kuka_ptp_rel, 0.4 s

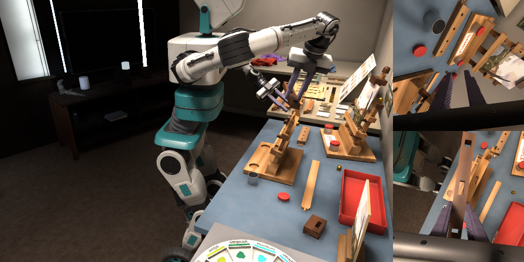R joints 120 45 -105 88 131 -97 130, 430 -197 342, -21 26 -94, 98 10 -19, 29. L joints 68 86 -107 135 -19 -24 -130, 445 218 148, 77 -45 -46, 64 52 56, 28. Torso joints 350. Base. Camera 353 -1219 669, -24 87 -43, 97 26 -1

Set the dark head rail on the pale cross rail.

R: PTP_REL {A1 -1.82, A2 -6.37, A3 -3.71, A4 -2.18, A5 0.03, A6 9.20, A7 14.38}
R: GRIP(0.0)
L: PTP_REL {A1 -0.09, A2 -0.04, A3 -0.01, A4 -0.03, A5 -0.25, A6 -0.03, A7 0.18}
